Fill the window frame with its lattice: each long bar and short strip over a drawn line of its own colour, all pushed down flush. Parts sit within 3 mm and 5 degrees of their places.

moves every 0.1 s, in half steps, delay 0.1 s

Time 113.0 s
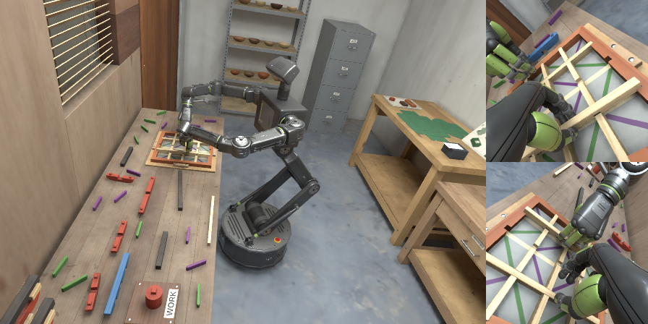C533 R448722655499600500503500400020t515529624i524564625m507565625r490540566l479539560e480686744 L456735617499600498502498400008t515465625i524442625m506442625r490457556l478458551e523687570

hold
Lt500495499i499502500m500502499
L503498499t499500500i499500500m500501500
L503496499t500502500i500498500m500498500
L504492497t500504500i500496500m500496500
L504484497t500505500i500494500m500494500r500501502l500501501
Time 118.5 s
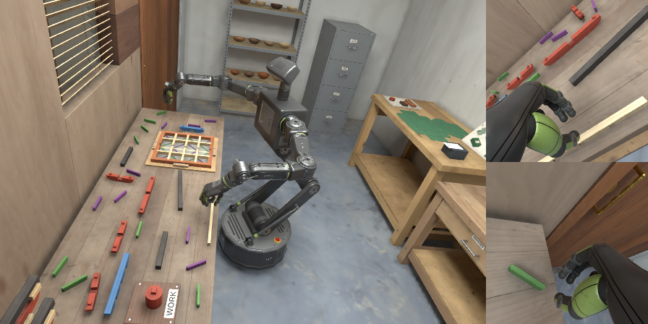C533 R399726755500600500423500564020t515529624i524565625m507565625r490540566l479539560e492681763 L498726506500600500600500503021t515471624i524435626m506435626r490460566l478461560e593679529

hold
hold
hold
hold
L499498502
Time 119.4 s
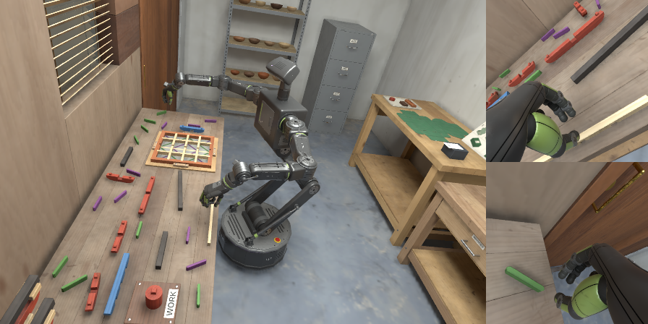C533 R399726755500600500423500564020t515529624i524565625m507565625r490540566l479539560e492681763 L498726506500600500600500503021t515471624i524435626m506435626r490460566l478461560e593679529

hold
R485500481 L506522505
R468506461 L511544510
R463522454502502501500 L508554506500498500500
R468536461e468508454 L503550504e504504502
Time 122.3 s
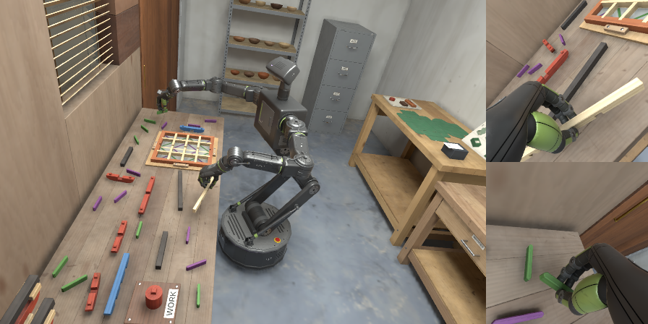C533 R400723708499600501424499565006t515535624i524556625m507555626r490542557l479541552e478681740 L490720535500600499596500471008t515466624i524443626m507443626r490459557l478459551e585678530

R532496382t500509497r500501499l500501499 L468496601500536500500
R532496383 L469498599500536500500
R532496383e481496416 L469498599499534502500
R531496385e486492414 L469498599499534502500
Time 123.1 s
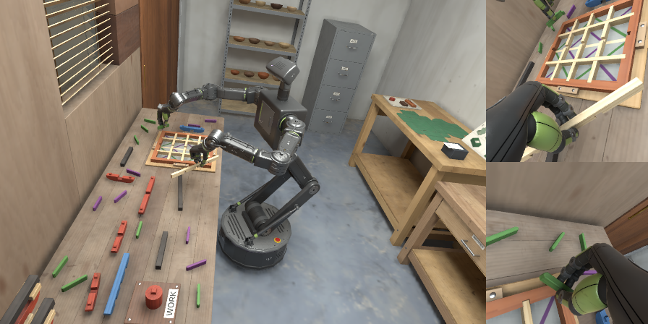C533 R412722660500600500424500565006t515535624i524556625m507555626r490542556l478542551e472681709 L474720580499600498566500425008t515466624i524443626m507443626r490457556l479459551e558679537

R505498496 L470498601500534500500e424502542
L470496601500534500500
L468494601501534503500
L470500597499534502500
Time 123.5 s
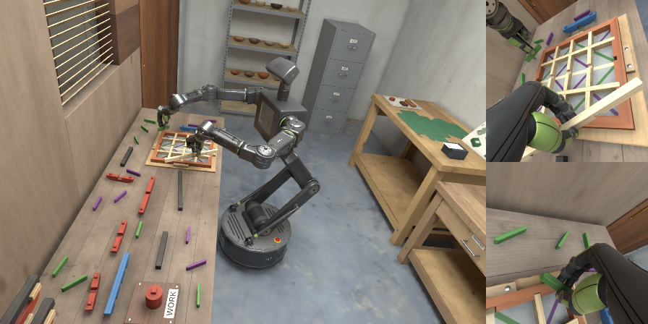C533 R413722659500600500424500565006t515535624i524556625m507555626r490542556l478542551e472681708 L467720599499600498547499412008t515466624i524443626m507443626r490457556l479459551e542680547

L470498597499534502500
L469498599499534502500e427498579
L471502595501534503500e431498584
L473510587501530503500e444502581
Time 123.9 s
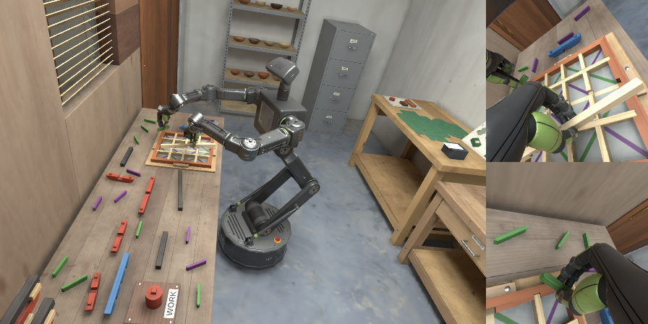C533 R413722659500600500424500565006t515535624i524556625m507555626r490542556l478542551e472681708 L459720623497600498520499402008t515466624i524443626m507443626r490457556l479459551e527680563

L478524577500526500500
L485536555500520500500
L493542530501512503500
L499528511501504503500
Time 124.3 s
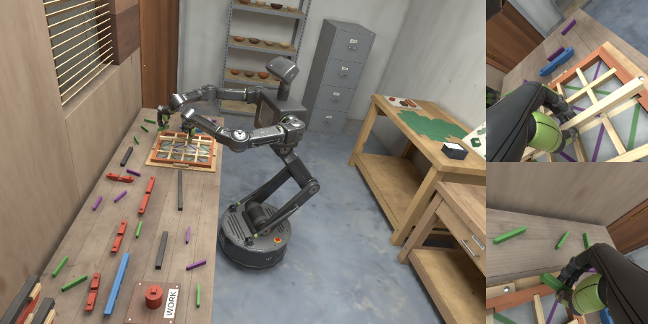C533 R413722659500600500424500565006t515535624i524556625m507555626r490542556l478542551e472681708 L455727635497600499505499400008t515466624i524443626m507443626r490457556l479459551e520684576

Lt502491497l500499500
hold
hold
hold
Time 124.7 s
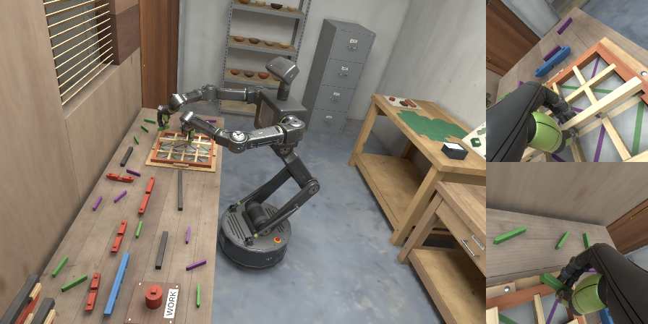C533 R413722659500600500424500565006t515535624i524556625m507555626r490542556l478542551e472681708 L455729636497600499504499400008t516466624i524443626m507443626r490457556l478458551e520685577

hold
R503498499
L504496497
hold
hold
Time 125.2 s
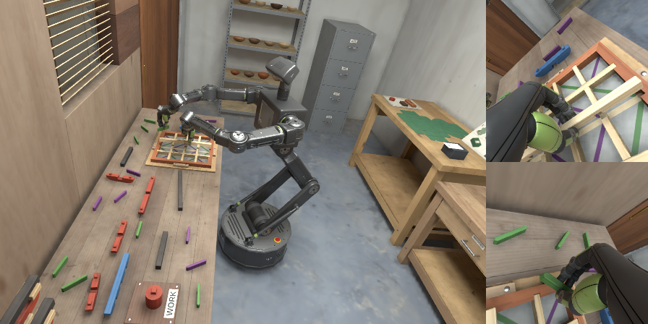C533 R413722659500600500424500565006t515535624i524556625m507555626r490542556l478542551e472681708 L455729635497600499504499400008t516466624i524443626m507443626r490457556l478458551e520685576

hold
L503504499504502497500
L501510498506502497500
L501516498507502499500
L501516498504502500500
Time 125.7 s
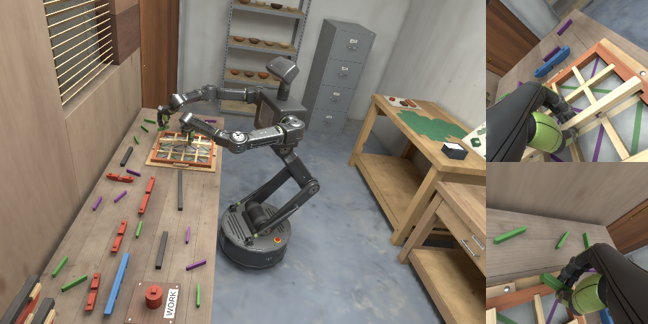C533 R413722659500600500424500565006t515535624i524556625m507555626r490542556l478542551e472681708 L455730635498600502503502400008t516466624i524443626m507443626r490457556l478458551e520687577

L503510499
hold
hold
hold
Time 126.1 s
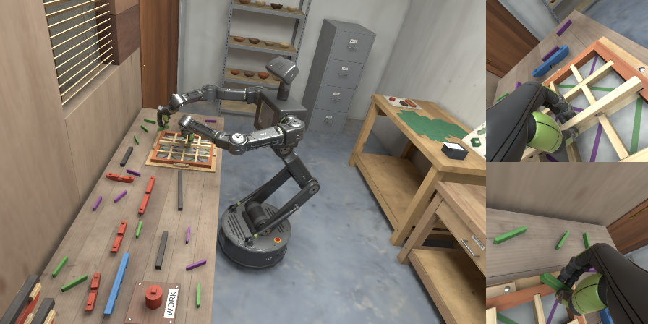C533 R413722659500600500424500565006t515535624i524556625m507555626r490542556l478542551e472681708 L455733635498600503502503400008t516466624i524443626m507443626r490457556l478458551e520688577

L502498501
L502500501
L502502501
L503502499
L503502499
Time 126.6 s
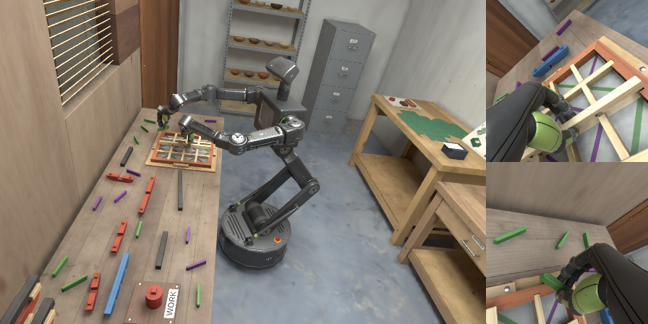C533 R413722659500600500424500565006t515535624i524556625m507555626r490542556l478542551e472681708 L454733636498600503502503400008t516466624i524443626m507443626r490457556l478458551e520688578

L503502499
L503502499
L504502500
hold
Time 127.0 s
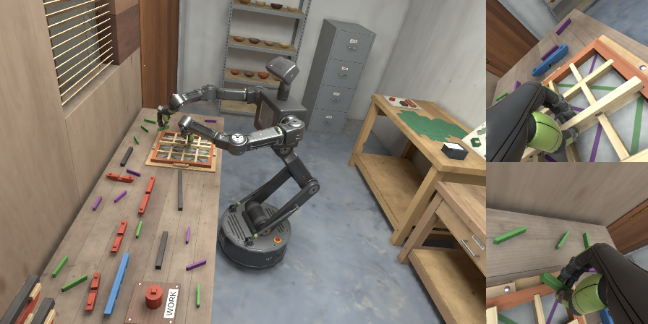C533 R413722659500600500424500565006t515535624i524556625m507555626r490542556l478542551e472681708 L454734636498600503502503400008t516466624i524443626m507443626r490457556l478458551e520689578

L503500499
hold
Lt501492498i499505498
hold
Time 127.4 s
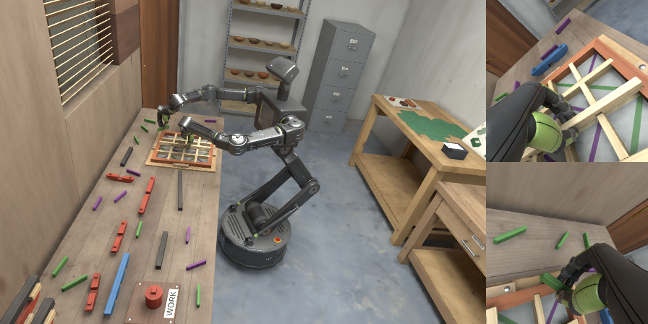C533 R413722659500600500424500565006t515535624i524556625m507555626r490542556l478542551e472681708 L454735636498600503502503400008t516466624i524443626m507443626r490457556l478458551e520689578

L503498499
L503500499
L503502499
L503502499
hold
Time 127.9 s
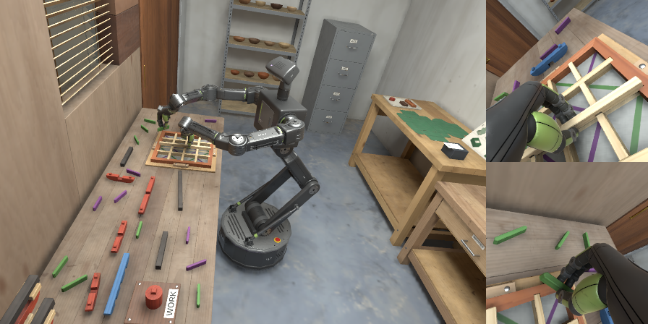C533 R413722659500600500424500565006t515535624i524556625m507555626r490542556l478542551e472681708 L454735636498600503502503400008t516466624i524443625m507443625r490457556l478458551e520689578

L503500499
L503500499
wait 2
Lt500496499i499502499m500502499
Lt500501500i500501500m500501500
Lt500502500i500498500m500498500
Lt500504500i500496500m500496500
Lt500505500i500493500m500493500r500501502l500501501
Lt500503500r500500504l501502505
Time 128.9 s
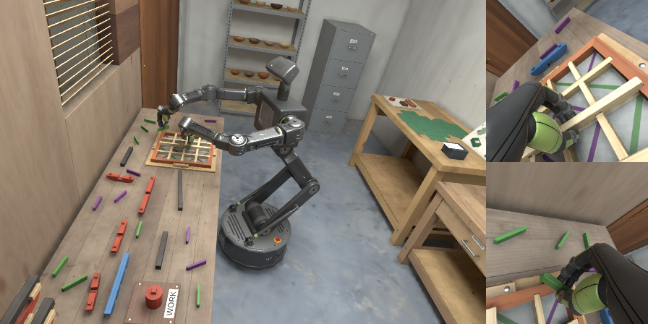C533 R413722659500600500424500565006t515535624i524556625m507555626r490542556l478542551e472681708 L454736635498600503502503400015t516469624i524440625m507440625r490457556l478458551e520690578

Lt499501500i500497500r500501504l500501503
Lr500503504l501502503
L503496499r500503504l501502503
L503494499t500499500
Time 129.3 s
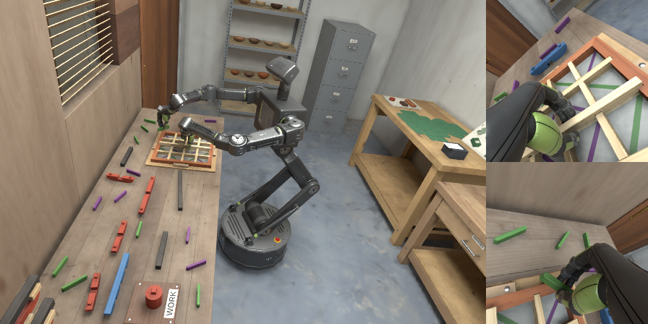C533 R413722659500600500424500565006t515535624i524556625m507555626r490542556l478542551e472681708 L454736636498600503502503400021t515471624i524436626m507435626r490460561l479461555e520690578

L503486499r500500502
L504476500r500500502l500500501
L498474499l500500501
L485480499498498499500
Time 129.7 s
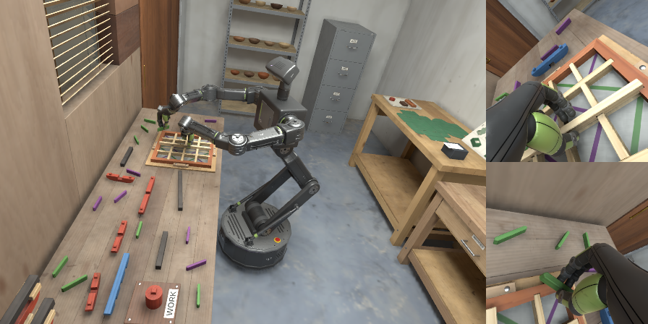C533 R413722659500600500424500565006t515535624i524556625m507555626r490542556l478542551e472681708 L454733635498600503502503400020t515471624i524436625m507435626r490460565l479462558e519688578

L476486499495498497500t500495500i500505500m499506500r500499501l500499501
L474488498494498499500l500499501
L483492498496498500500t500495500i500506500m500506500
L494494499t500495500i500506500m500506500
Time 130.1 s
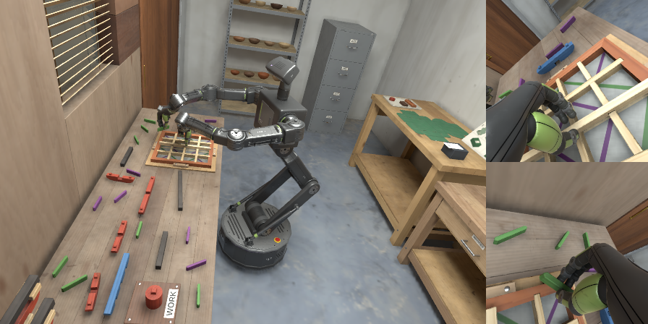C533 R413722659500600500424500565006t515535624i524556625m507555626r490542556l478542551e472681708 L449730635500600500504500400010t515466625i524441626m506441626r490460566l478461559e516685585

Lt500495500i500506500m500506500
Lt500495500i500506500m500506500
Rt501509498 Lt500495500i500505500m500505500
L505500498t500498499i499502499m500502499
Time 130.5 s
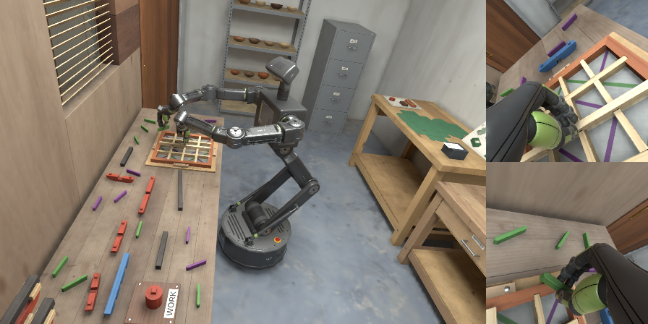C533 R413722659500600500424500565006t515535624i524556625m507555626r490542556l478542551e472681708 L448730635499600499504500400000t515461625i524447626m506448626r490460566l478461559e516684585

L505508498t500494498i499505498m500504498r500500499l500500499
L503518499t501490497i498506498m500505497r500500497l501500497
L503524499t500494498i499504499m500503498
L504530497t500496499i499502499m500501500r500500497l501499497
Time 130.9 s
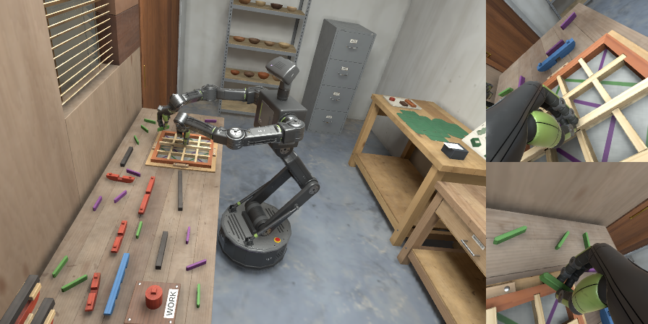C533 R413722659500600500424500565006t515535625i524556625m507555626r490542556l478542551e472681708 L449732635499600500504500400000t515458624i523450625m506451624r490460564l479461557e516686586

L502536496t500494498i499503499m499501500r500500497e498512508
L502534496t500493498i499504499m499503500l500499498
L504532497t500493498r500499498l500499498
L503532499t500494498r500499498
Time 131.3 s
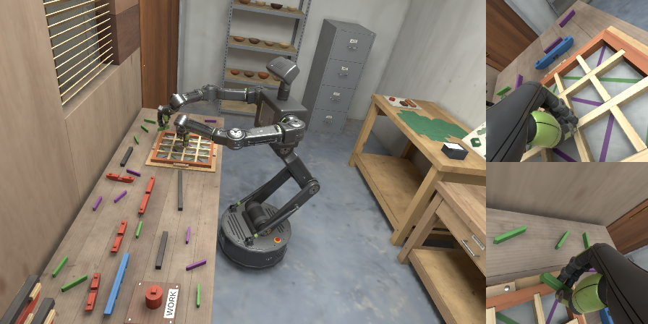C533 R413722659500600500424500565006t515535625i524556625m507555626r490542556l478542551e472681708 L449734635499600500504500400000t516457624i524449626m506450625r490460561l479460555e516686586

Lt500493498l500500499
Lt500492497i499505498m500503498r499499498l500500499
Lr499499498l500499498
L503526499t500494498i499504498m500503499
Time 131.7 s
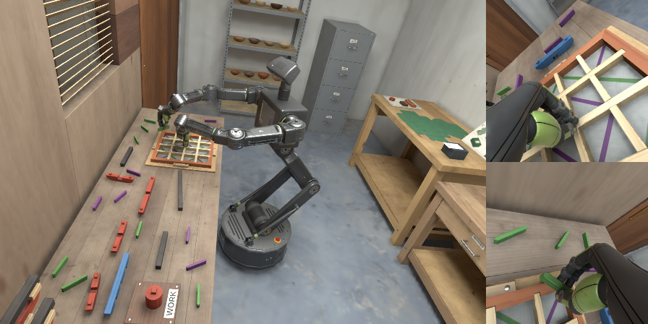C533 R413722659500600500424500565006t515535625i524556625m507555626r490542556l478542551e472681708 L449735635499600500505500400000t516457624i524449626m506451625r490458558l478459553e516686586

L503506499l501500500
L506482497t500495498m500502499
L517456493t499500500i499499500m500497500r500500502l501501502
R508494493502502501500 L534438486t500509500i500492500m500489500r501503504l501502503
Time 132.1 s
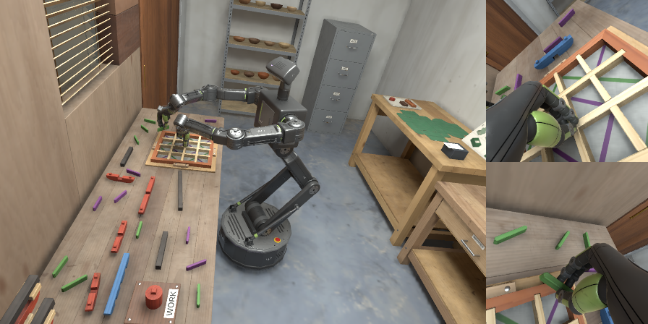C533 R412722659500600500424500565006t515535625i524556625m507555626r490542556l478542551e472681708 L449733635500600499504499400000t515458624i524450625m506451625r490458558l479459552e517685584

R523496474505504498500 L564446472t500513501i500491500m500487501r500501506l501502506e529482423
R534504452507504495500 L591462459i500488500m500488501e547494401
R539512439510504494500 L606480452r500499503l500500503e564502394
R537520442510506494500 L606490452r500500502l500500502e571506404
